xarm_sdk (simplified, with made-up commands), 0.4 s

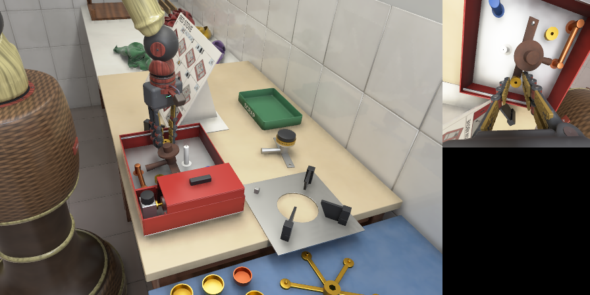R 470 -93 58, 0 0 -100, -86 -51 0, 31. Base. Camera 473 -925 632, 15 80 -58, 99 -15 5
arm.set_servo_cartesian([470.3, -93.4, 58.0, 179.9, 0.3, -59.0])
arm.set_gripper_position(197)
base.move(0.0, 0.0, 0.0)

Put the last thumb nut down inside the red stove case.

arm.set_servo_cartesian([470.8, -93.3, 57.5, 179.7, -0.1, -115.4])
base.move(-0.1, 0.0, 0.0)
